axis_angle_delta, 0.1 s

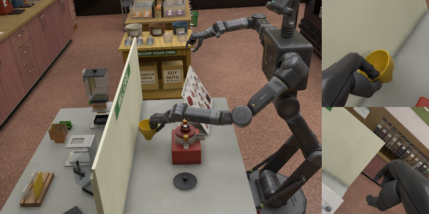R 468 -385 361, 50 5 -87, 86 7 50, 22, tips 15 21 124, 15 73 125, 7 43 74, -10 40 66, -22 39 60. L 683 168 118, 25 -15 -96, -82 49 -29, 0, tips 14 -38 124, 23 -50 126, 6 -52 125, -10 -42 56, -22 -41 52. Base. Camera 538 1673 1133, 6 -86 -50, -100 -3 -7

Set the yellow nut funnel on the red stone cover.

right position: 0.0 0.0 0.0; rotation: -0.09 -0.99 0.05 0.1; gripper: 2.2; thumb: 0.0 0.0 0.0; index: 0.0 0.0 0.0; middle: 0.0 0.0 0.0; ring: 0.0 0.0 -0.1; little: 0.0 0.0 0.0
left position: -0.6 0.4 1.7; rotation: -0.16 -0.98 -0.15 0.1; thumb: 0.3 -1.9 -0.7; index: -0.2 1.0 -0.4; middle: -0.1 0.8 -0.4; ring: 0.0 -0.2 -0.1; little: 0.0 -0.1 -0.1
base: 0.0 0.0 0.0
